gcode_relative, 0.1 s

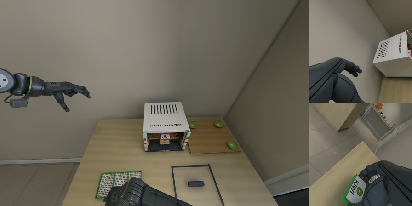R 218 164 46, 8 0 -100, -2 100 0, 52, tips 12 8 105, 20 73 105, 5 73 105, -8 35 48, -18 35 43. L 481 298 422, 14 -16 -98, -68 70 -21, 77, tips 13 6 104, 20 -84 105, 5 -84 105, -8 -33 55, -18 -33 50. Base. Camera 135 1 718, 75 -3 -67, -4 -100 0

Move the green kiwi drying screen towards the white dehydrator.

T1 G91 G1 X14.9 Y-23.4 Z-0.8 A0.0 B0.0 C0.0 S37.5
T2 G91 G1 X0.2 Y-0.5 Z0.0
